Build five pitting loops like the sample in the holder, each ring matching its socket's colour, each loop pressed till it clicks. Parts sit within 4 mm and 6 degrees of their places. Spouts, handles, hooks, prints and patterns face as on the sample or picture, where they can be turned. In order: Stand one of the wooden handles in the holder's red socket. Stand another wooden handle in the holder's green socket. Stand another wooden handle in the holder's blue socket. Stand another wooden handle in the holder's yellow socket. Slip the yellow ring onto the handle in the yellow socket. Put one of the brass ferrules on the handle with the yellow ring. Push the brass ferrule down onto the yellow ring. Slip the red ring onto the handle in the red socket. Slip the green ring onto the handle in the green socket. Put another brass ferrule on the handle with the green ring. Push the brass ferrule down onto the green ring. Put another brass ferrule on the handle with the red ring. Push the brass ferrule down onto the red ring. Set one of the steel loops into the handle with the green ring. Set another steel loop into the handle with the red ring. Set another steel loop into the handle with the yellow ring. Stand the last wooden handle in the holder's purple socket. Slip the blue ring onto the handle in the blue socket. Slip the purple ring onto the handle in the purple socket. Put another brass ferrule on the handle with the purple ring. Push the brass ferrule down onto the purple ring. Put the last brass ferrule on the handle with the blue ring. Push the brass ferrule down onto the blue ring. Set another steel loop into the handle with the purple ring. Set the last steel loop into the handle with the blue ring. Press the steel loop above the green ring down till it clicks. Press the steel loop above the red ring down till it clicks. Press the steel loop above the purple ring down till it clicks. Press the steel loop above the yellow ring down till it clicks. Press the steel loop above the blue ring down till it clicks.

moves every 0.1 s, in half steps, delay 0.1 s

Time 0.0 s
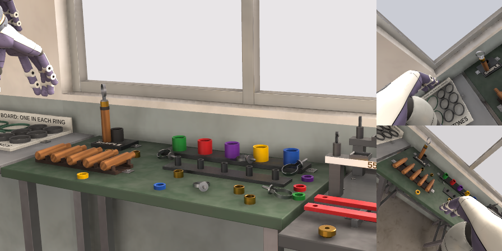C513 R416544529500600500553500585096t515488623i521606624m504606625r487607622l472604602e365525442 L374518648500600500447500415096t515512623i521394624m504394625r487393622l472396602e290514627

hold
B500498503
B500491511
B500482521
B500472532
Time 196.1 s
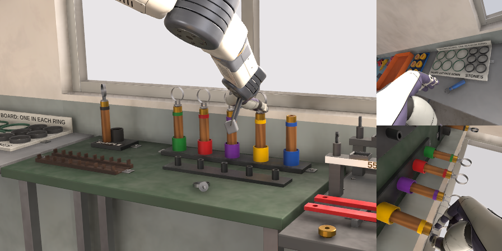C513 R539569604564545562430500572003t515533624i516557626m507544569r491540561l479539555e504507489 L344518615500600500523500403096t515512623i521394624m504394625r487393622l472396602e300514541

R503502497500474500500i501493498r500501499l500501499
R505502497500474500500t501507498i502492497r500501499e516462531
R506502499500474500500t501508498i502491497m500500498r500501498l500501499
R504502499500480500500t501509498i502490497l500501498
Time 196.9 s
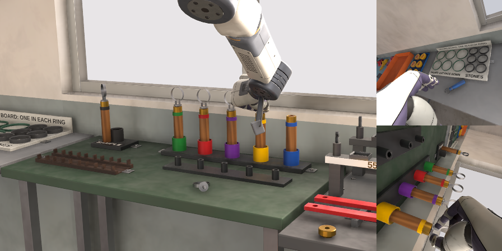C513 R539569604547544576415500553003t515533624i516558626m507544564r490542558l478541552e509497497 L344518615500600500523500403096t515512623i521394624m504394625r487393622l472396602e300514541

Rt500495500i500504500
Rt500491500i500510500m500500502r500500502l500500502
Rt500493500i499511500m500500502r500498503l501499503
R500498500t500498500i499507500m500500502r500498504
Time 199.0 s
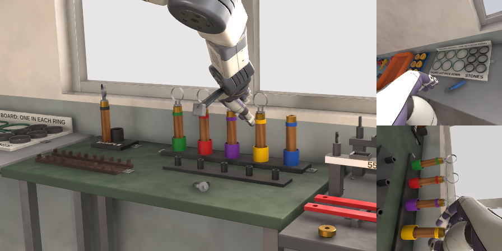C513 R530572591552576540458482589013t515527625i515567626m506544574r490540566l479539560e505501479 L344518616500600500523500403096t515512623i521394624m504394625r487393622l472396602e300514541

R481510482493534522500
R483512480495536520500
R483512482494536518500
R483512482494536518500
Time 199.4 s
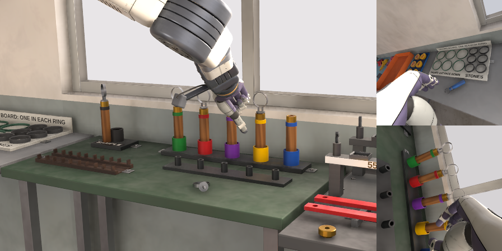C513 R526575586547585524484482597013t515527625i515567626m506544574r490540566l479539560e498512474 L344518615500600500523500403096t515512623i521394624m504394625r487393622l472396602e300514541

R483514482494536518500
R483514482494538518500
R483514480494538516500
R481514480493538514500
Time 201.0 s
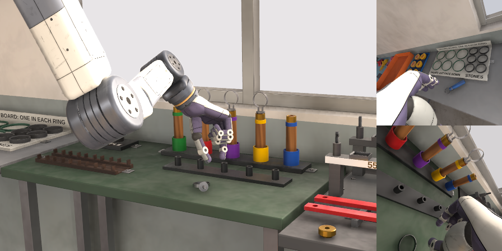C513 R510588567516595474582502557013t515527625i515567626m506544574r490540566l479539560e463546485 L344518616500600500523500403096t515512623i521394624m504394625r487393622l472396602e300514541

R481520480490540494500
R483520480490540492500
R483520482490536492500
R486520485490532494500
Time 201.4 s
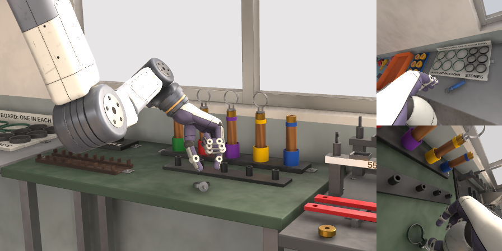C513 R506592563510593464595502532013t515527625i515567626m506544574r490540566l479539560e456549491 L344518615500600500523500403096t515512623i521394624m504394625r487393622l472396602e300514541

R491520490493524496500
R494520491493516496500
hold
R498506499
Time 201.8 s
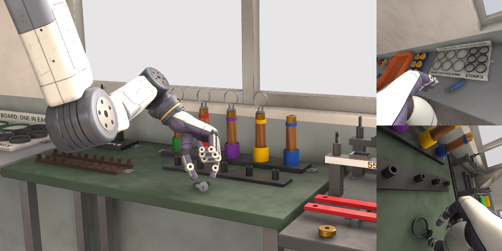C513 R504596560507590458599499514013t515527625i515567626m506544574r490540566l479539560e452551497 L344518616500600500523500403096t515512623i521394624m504394625r487393622l472396602e300514541

hold
R500500500
hold
R500506500
R500520502500502502500
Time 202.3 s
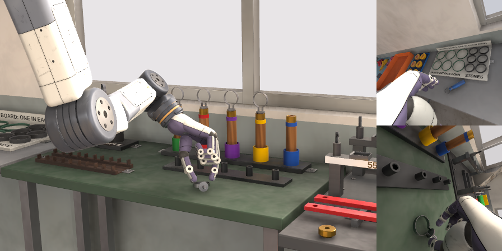C513 R503596560507590457599499514013t515527625i515567626m506544574r490540566l479539560e452551497 L344518615500600500523500403096t515512623i521394624m504394625r487393622l472396602e300514541

R500526502t499505500i500494500
R500522500
R500512500t500505500i501493500
R500506500t500505500i501493500e507498496
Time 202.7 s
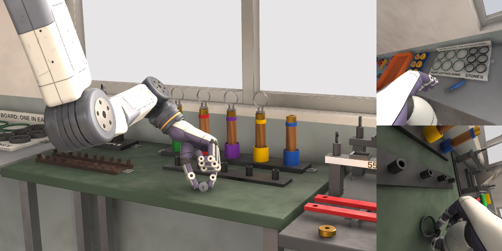C513 R503601560505590457599500513007t515531625i515562626m506544574r490540566l479539560e451551498 L344518616500600500523500403096t515512623i521394624m504394625r487393622l472396602e300514541

Rt500505500i501493500
Rt500501499i501495499
R500504500500500502500t501505498i501493497m500500499
Rt501510497i502490496m500500497r500500497l500500497
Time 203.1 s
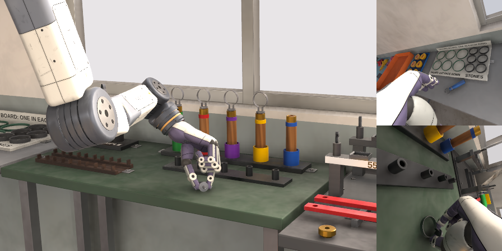C513 R504601560506590457599500513004t515532625i516558626m506544574r490540566l479539560e452551497 L344518615500600500523500403096t515512623i521394624m504394625r487393622l472396602e300514541

Rt501513496i502488495l501500497
R500500500i502489496m500500497r500500497
R502486501504500499500t501510497m500500497r500500497l501501498
R507470504508502498500m500500497l500500498
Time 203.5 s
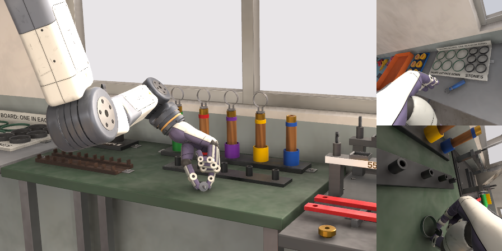C513 R504601560505590457599500513001t515534624i516557625m506544571r490540563l479539557e452551497 L344518615500600500523500403096t515512623i521394624m504394625r487393622l472396602e300514541

R516462506517506496500t501506499i501493498m500500497r500500497l500500498
R523462511525508494500t501503499i501495499m500500497l500500498
R530464513533510492500r499501499l500501499
R535464516537510493500t500505499m500500499
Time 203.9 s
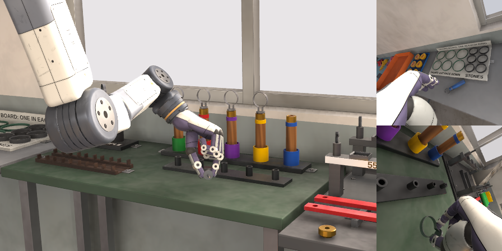C513 R507594562507595470600495509003t515533624i516557626m507544567r491540560l479540554e452551496 L344518615500600500523500403096t515512623i521394624m504394625r487393622l472396602e300514541

R537466517537512493500
R538468519537512491500
R538470519537510491500
R540470519537510491500
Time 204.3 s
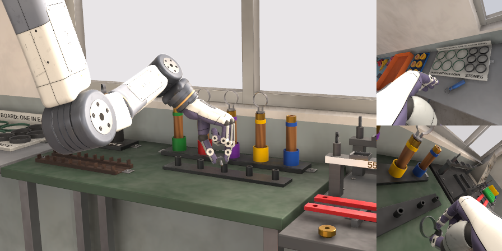C513 R515587567511599494599489499002t515533625i516557626m507544567r490541560l479541554e452551493 L344518615500600500523500403096t515512623i521394624m504394625r487393622l472396602e300514541

R540470519537512493500m500500501r500500501l500500501
R538474519537512493500
R538474519537510491500e500500494
R540474521539510490500e514496488
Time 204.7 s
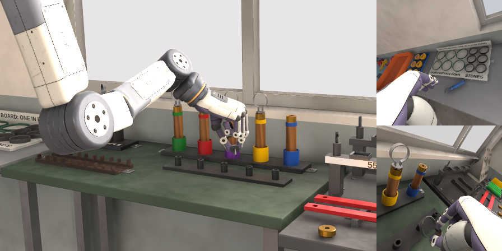C513 R523582571517597518598486488002t515533625i516558626m507544568r490541560l478541555e450551493 L344518615500600500523500403096t515512623i521394624m504394625r487393622l472396602e300514541

R540474521537512491500e521492486
R540476521537512491500e513496493
R538476521537510491500e500500502
R538474521539510492500e492504510
